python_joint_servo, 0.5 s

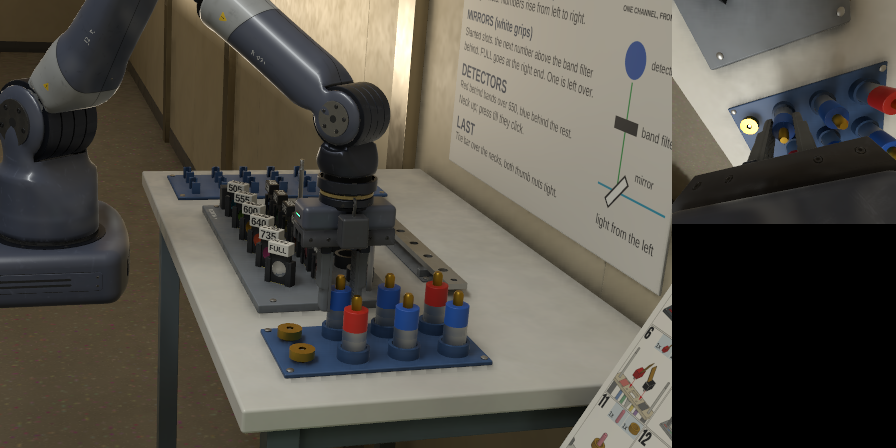R joints 50 45 74 0 60 40, 388 -399 53, 0 -1 -100, 100 0 0, 27. Torso joints 484. Base. Camera 37 -1519 505, 28 91 -29, 96 -27 6
arm.servo_j([0.880, 0.786, 1.297, -0.007, 1.051, 0.694])
arm.gripper.move(0.027)
torso.move(0.484)
base.move(0.000, 0.000, 0.000)

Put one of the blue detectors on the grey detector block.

arm.servo_j([0.857, 0.643, 1.242, -0.007, 1.250, 0.715])
arm.gripper.move(0.000)
